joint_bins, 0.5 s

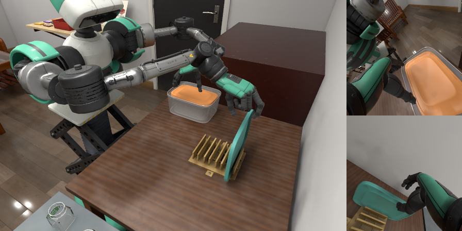R joints 110 15 -92 80 51 -72 73, 656 34 1042, 26 1 -97, 97 -1 26, 48, tips 15 15 124, 23 78 125, 6 78 125, -10 40 66, -21 39 59. L joints 106 59 -94 107 123 -115 -126, 364 248 960, -2 0 -100, 100 -2 -2, 96, tips 15 11 124, 21 -104 125, 4 -104 125, -12 -105 122, -27 -101 104. Torso joints 216. Base. Camera 740 -557 1427, -40 71 -58, 87 49 0

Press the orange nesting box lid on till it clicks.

118 122 123 124 119 133 132 82 128 134 128 128 123 128 128 123 128 128 128 128 128 128 128 115 145 127 122 116 131 98 255 128 128 128 128 128 128 128 128 128 128 128 128 128 128 128 128 128 128 128
